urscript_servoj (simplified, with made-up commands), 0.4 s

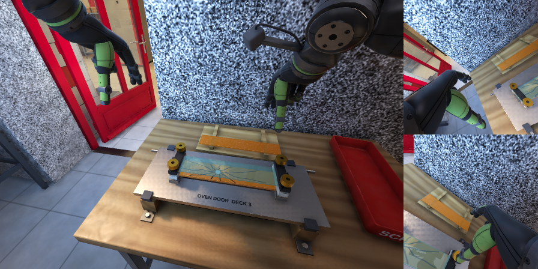R joints 136 31 -107 100 96 -77 68, 486 -93 232, 0 0 -100, 100 0 0, 96, tips 15 -12 123, 24 105 124, 6 106 125, -10 40 70, -22 39 62. L joints 134 57 -87 105 96 -98 49, 420 254 297, 0 0 -100, -100 0 0, 96, tips 15 12 123, 24 -105 124, 6 -106 125, -9 -40 66, -21 -39 60. Torso joints 296. Base. Camera 107 17 430, 79 15 -59, 18 -98 0
right: servoj([2.3725, 0.5376, -1.8606, 1.7481, 1.6692, -1.3432, 1.1792])
right: rq_move(0)
right: set_thumb([0.015, -0.012, 0.123])
right: set_index([0.024, 0.105, 0.124])
right: set_middle([0.006, 0.106, 0.125])
right: set_ring([-0.010, 0.040, 0.070])
right: set_little([-0.022, 0.039, 0.062])
left: servoj([2.3384, 0.9929, -1.5128, 1.8385, 1.6800, -1.7071, 0.8571])
left: rq_move(0)
left: set_thumb([0.015, 0.012, 0.123])
left: set_index([0.024, -0.105, 0.124])
left: set_middle([0.006, -0.106, 0.125])
left: set_ring([-0.009, -0.040, 0.066])
left: set_little([-0.021, -0.039, 0.060])
set_torso([0.296])
set_base([0.000, 0.000, 0.0000])

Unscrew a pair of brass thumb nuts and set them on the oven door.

right: servoj([2.3912, 0.4919, -1.9026, 1.7754, 1.6485, -1.4194, 1.4120])
right: rq_move(60)
right: set_thumb([0.015, 0.004, 0.124])
right: set_index([0.024, 0.087, 0.126])
right: set_middle([0.006, 0.091, 0.125])
right: set_ring([-0.010, 0.040, 0.066])
right: set_little([-0.022, 0.039, 0.059])
left: servoj([2.2638, 1.0310, -1.4786, 1.8662, 1.7257, -1.6073, 0.6864])
left: rq_move(60)
left: set_thumb([0.015, -0.004, 0.124])
left: set_index([0.024, -0.087, 0.125])
left: set_middle([0.006, -0.090, 0.125])
left: set_ring([-0.010, -0.040, 0.066])
left: set_little([-0.021, -0.039, 0.061])
